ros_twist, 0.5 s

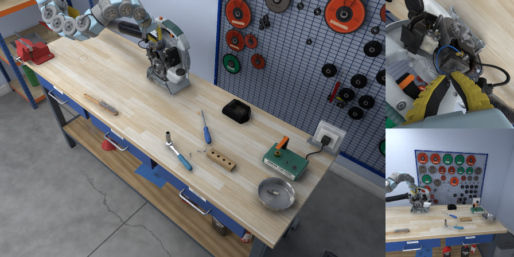R 482 428 272, -1 46 -89, -48 -78 -40, 3. Base. Camera 1727 -374 1150, -53 44 -73, 65 76 -1

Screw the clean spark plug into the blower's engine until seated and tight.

twist: {linear: {x: 0.000, y: 0.000, z: 0.000}, angular: {x: -0.01, y: -0.05, z: 0.11}}
gripper: {position: 0.014}
cmd_vel: {linear: {x: 0.000, y: 0.000}, angular: {z: 0.000}}
